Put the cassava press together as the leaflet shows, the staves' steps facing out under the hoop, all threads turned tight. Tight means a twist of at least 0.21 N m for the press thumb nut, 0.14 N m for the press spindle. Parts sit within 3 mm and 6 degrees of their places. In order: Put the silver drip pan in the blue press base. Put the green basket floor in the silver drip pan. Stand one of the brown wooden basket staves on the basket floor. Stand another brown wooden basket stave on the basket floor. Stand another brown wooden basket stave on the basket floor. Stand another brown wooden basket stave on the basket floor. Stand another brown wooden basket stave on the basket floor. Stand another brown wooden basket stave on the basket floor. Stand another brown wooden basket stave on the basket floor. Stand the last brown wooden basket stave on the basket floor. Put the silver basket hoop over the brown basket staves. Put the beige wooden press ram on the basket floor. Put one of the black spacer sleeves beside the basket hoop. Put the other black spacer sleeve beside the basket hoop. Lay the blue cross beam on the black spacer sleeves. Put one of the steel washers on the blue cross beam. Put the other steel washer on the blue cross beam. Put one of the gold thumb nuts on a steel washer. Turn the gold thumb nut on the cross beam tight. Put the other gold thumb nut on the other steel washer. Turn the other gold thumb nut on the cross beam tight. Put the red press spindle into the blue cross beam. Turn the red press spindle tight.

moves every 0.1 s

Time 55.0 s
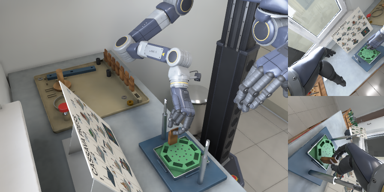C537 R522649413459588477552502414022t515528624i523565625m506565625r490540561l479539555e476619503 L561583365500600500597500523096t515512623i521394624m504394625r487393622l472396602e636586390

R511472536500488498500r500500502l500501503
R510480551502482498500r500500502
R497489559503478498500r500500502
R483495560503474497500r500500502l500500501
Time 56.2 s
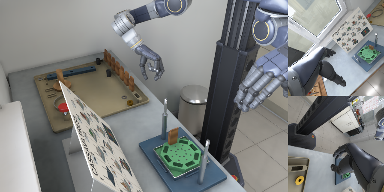C537 R500641482501594467600501506025t515527624i523567625m507567625r490540566l479539559e471611567 L561583365500600500597500523096t515512623i521394624m504394625r487393622l472396602e636586390

R460509547505474500500e495473514
R460510543505475500500e489455512
R465510536504480501500e489453507
R473511527503485501500e492463503
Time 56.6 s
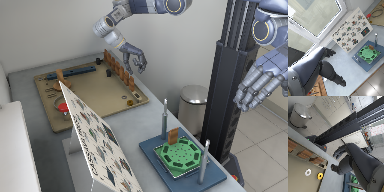C537 R483645500511596474591500541025t515527624i523567625m507567625r490540566l479539559e469595573 L561583366500600500597500523096t515512623i521394624m504394625r487393622l472396602e636586390

R485514516502491501500e494476498
R494515507e497491498
R499510502e499500499
Re499500498
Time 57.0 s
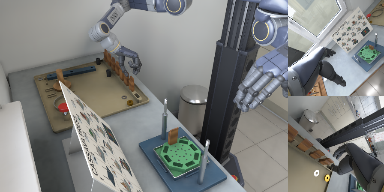C537 R479651504513596477588500548025t515527624i523567625m507567625r490540566l479539559e467590572 L561583365500600500597500523096t515512623i521394624m504394625r487393622l472396602e636586390

R501500501
hold
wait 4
R501500500
hold
